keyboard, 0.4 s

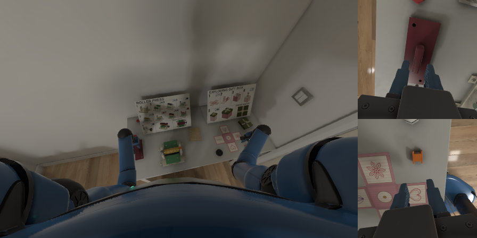R 503 867 318, -1 100 -1, 31 0 -95, 34. L -321 873 299, 0 100 0, 97 0 25, 30. Base. Camera 941, 0 85 53, 100 0 0

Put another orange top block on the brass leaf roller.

R> d37 f7 w3 e7
